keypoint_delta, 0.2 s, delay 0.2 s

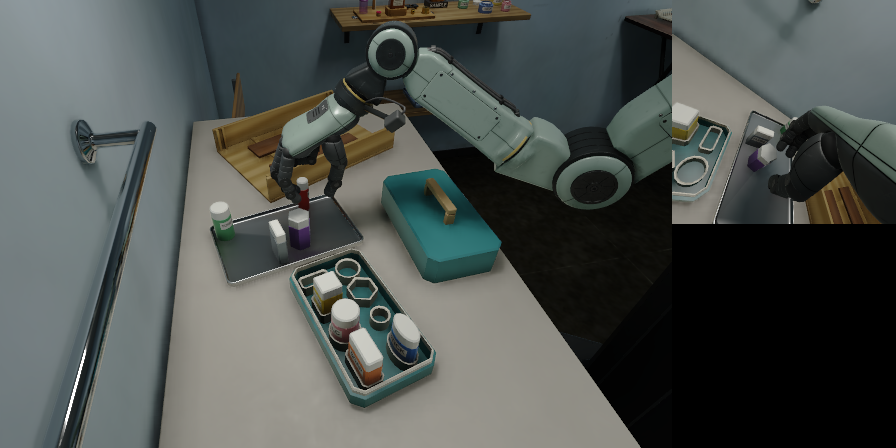R -41 434 566, -1 100 4, -99 0 -12, 40, tips 19 26 149, 31 85 150, 8 86 150, -13 48 79. Base. Camera 553, 0 67 74, 100 0 0

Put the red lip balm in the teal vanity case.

R478505580507501487497501496i500500500m500501500r500500500 B500500500
